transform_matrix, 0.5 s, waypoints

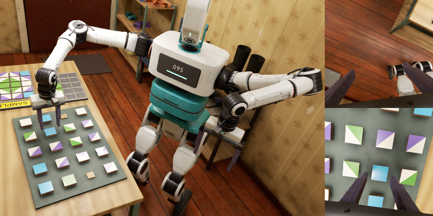R 509 -401 62, -1 0 -100, 87 -50 -1, 60. L 374 303 216, 0 0 -100, 0 -100 0, 128. Base. Camera 1168 379 971, -74 -30 -60, -49 86 17
right matrix: 0.502 0.865 -0.007 0.509 0.865 -0.502 -0.001 -0.401 -0.005 -0.005 -1.000 0.062; gripper: 0.060
left matrix: 1.000 0.001 0.001 0.374 0.001 -1.000 0.001 0.303 0.001 -0.001 -1.000 0.216; gripper: 0.128
base: 0.000 0.000 0.000

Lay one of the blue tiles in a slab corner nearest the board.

right matrix: 0.503 0.864 0.000 0.513 0.864 -0.503 0.001 -0.398 0.001 0.000 -1.000 0.058
left matrix: 1.000 0.001 0.001 0.374 0.001 -1.000 0.000 0.303 0.001 0.000 -1.000 0.216
